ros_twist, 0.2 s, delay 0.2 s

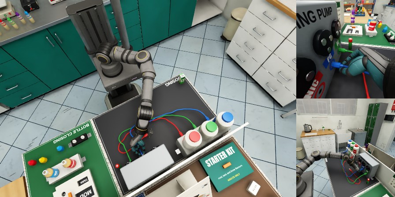R 670 -46 52, 69 7 -72, -8 -98 -17, 3, tips 12 28 104, 13 50 105, 6 36 59. Base. Camera 814 -18 899, -43 14 -89, 43 90 -6

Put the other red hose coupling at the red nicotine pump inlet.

twist: {linear: {x: 0.000, y: 0.000, z: 0.000}, angular: {x: 0.00, y: 0.00, z: 0.00}}
gripper: {position: 0.015}
thumb: {thumb_x: -0.006, thumb_y: 0.011, thumb_z: 0.000}
index: {index_x: 0.002, index_y: -0.009, index_z: 0.001}
middle: {middle_x: -0.005, middle_y: 0.003, middle_z: 0.003}
cmd_vel: {linear: {x: 0.000, y: 0.000}, angular: {z: 0.00}}
